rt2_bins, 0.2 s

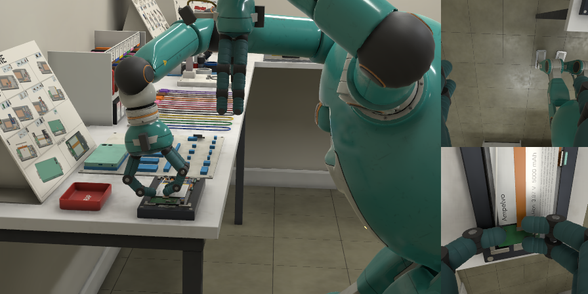R 470 151 791, -21 0 -98, -98 -1 21, 14, tips 0 -17 131, 12 15 130, -12 15 130. L 321 382 1038, 0 0 -100, 0 -100 0, 126, tips 0 75 145, 12 -74 147, -12 -74 147. Base. Camera 250 1468 1251, 8 -96 -26, -100 -9 2

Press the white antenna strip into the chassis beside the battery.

0 128 128 128 128 128 128 230 128 129 128 128 128 128 128 128 128 128 128 128 128 128 128 0 128 128 128 128 128 128 128 128 128 128 128 128
